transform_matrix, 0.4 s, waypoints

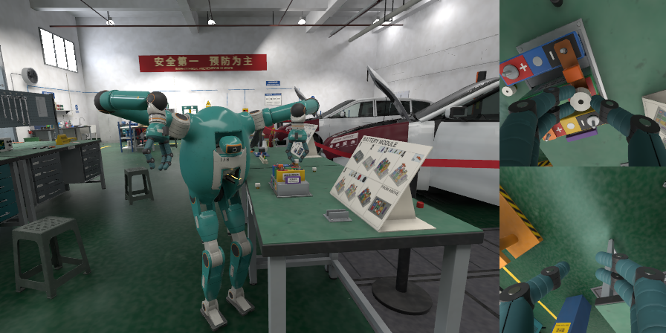R 395 -449 205, 28 -16 -95, -46 84 -28, 31, tips 0 -25 146, 12 24 147, -12 24 147. L 393 225 148, -1 -2 -100, 80 59 -2, 17, tips 0 17 145, 12 -17 147, -12 -17 146. Base. Camera 1357 -710 378, -81 55 -19, 56 82 -3
right matrix: -0.840 -0.464 0.282 0.395 -0.518 0.841 -0.158 -0.449 -0.164 -0.279 -0.946 0.205; gripper: 0.031; thumb: 0.000 -0.025 0.146; index: 0.012 0.024 0.147; middle: -0.012 0.024 0.147
left matrix: -0.594 0.804 -0.006 0.393 0.804 0.594 -0.022 0.225 -0.014 -0.018 -1.000 0.148; gripper: 0.017; thumb: 0.000 0.017 0.145; index: 0.012 -0.017 0.147; middle: -0.012 -0.017 0.146
base: 0.000 0.000 0.000

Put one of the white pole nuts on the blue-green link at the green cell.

left matrix: 0.308 0.951 -0.007 0.395 0.951 -0.308 -0.007 0.223 -0.009 -0.005 -1.000 0.148; gripper: 0.002; thumb: 0.000 0.008 0.142; index: 0.012 -0.008 0.143; middle: -0.012 -0.010 0.144
